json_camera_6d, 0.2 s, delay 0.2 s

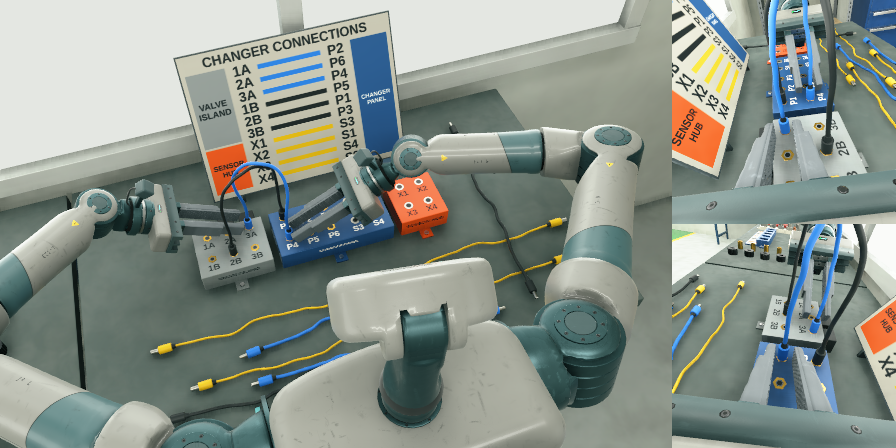R -75 9 1240, -82 52 24, -30 -75 59, 24. L -197 -4 1249, 86 5 51, 31 75 -59, 24. Base. Camera 1053, -4 -60 -80
{"right": {"position": [-0.075, 0.009, 1.240], "rotation": [-0.485, -0.412, -0.771, -0.298, -0.751, 0.589], "gripper": 0.024}, "left": {"position": [-0.197, -0.004, 1.249], "rotation": [0.418, -0.659, -0.625, 0.306, 0.750, -0.587], "gripper": 0.024}, "base": [0.000, 0.000, 0.000]}

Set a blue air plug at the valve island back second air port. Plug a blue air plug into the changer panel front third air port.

{"right": {"position": [-0.033, -0.018, 1.225], "rotation": [-0.483, -0.412, -0.773, -0.298, -0.752, 0.588], "gripper": 0.024}, "left": {"position": [-0.291, -0.002, 1.184], "rotation": [0.418, -0.657, -0.627, 0.302, 0.752, -0.587], "gripper": 0.050}, "base": [0.000, 0.000, 0.000]}
